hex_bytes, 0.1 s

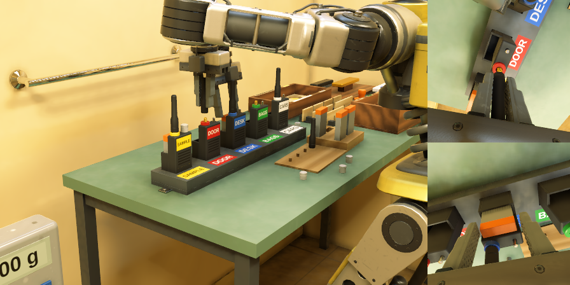R 34 352 1371, 15 98 -12, 65 -1 76, 55. L -22 299 1250, 0 100 0, 87 0 -50, 17. Base. Camera 1276, 0 31 95, 100 0 0

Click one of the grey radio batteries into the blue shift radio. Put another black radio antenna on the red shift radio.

7F789977E81082B8ED7FB800800800800800800FF0800800800
